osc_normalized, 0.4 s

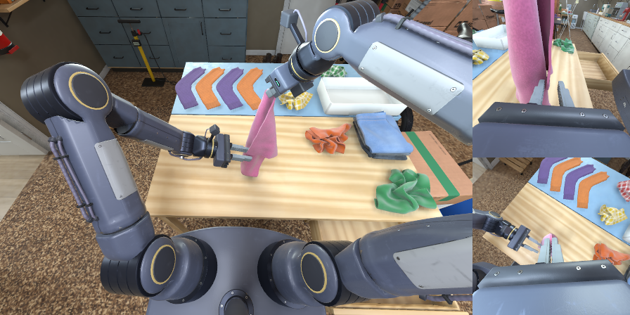R 456 -80 1207, 44 31 -84, 63 -77 5, 3. L 415 -27 968, 8 -94 -34, -100 -9 0, 26. Base. Camera 42 2 1528, 54 2 -84, 3 -100 0

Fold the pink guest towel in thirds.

[0.000, 0.000, 0.000, 0.000, 0.000, 0.000, 1.00, 0.011, -0.062, -0.020, 0.000, 0.000, 0.000, 0.52, 0.000, 0.000, 0.000]
